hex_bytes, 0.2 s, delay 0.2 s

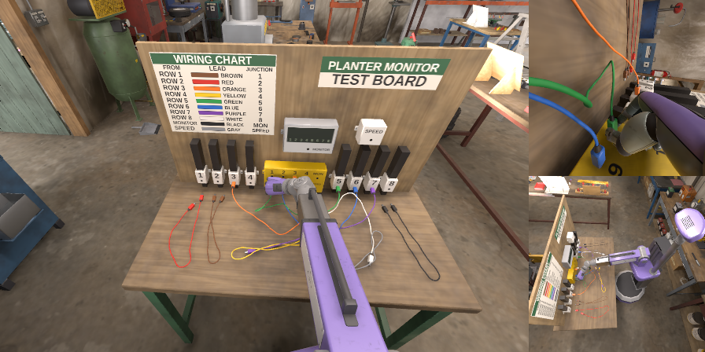R 40 769 765, 0 62 78, -100 7 -6, 0, tips 22 43 120, 15 65 123, 7 32 70, -8 29 64, -17 31 56. Base. Camera 1692, 0 67 74, 100 0 0

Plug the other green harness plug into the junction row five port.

8027F4800800800800FEF800800800800800800800800800800800800800800800800800800
